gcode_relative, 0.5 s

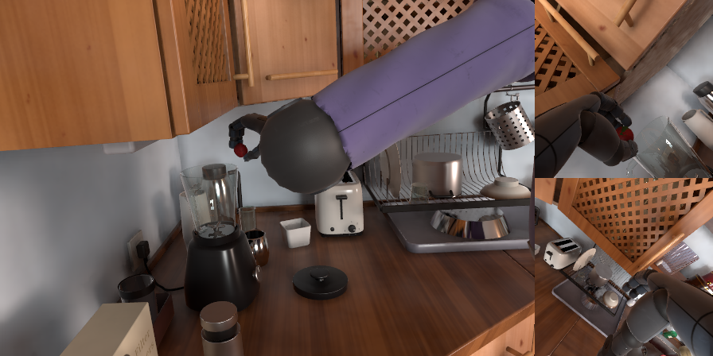R 414 13 571, 0 0 -100, 100 0 0, 83, tips 17 -11 104, 26 92 107, 7 92 107. L 357 658 370, 34 62 -71, -38 -60 -71, 22, tips 17 -22 106, 26 -60 107, 7 -60 107. Camera -419 544 512, 96 9 -26, 7 -99 -8

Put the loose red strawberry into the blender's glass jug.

T1 G91 G1 X0.0 Y-0.1 Z0.0
T2 G91 G1 X30.2 Y48.5 Z-5.5 A-4.4 B1.9 C3.6 S6.7
